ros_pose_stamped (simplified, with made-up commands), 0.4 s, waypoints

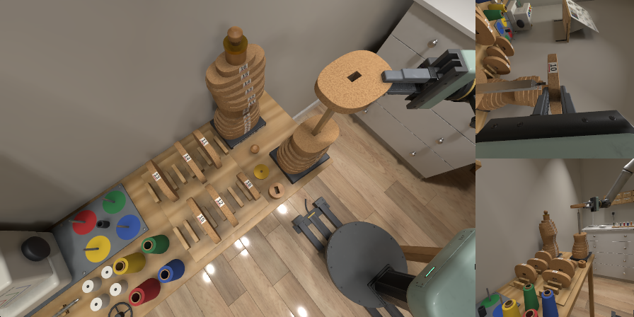R 557 70 414, 63 78 0, 0 0 100, 19. Base. Camera 505 450 756, 28 -19 -94, -61 -79 -2
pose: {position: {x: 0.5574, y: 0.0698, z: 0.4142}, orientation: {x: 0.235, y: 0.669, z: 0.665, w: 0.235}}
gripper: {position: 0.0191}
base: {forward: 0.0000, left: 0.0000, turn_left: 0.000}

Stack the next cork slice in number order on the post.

pose: {position: {x: 0.5559, y: 0.0698, z: 0.2806}, orientation: {x: 0.235, y: 0.668, z: 0.666, w: 0.235}}
gripper: {position: 0.0000}
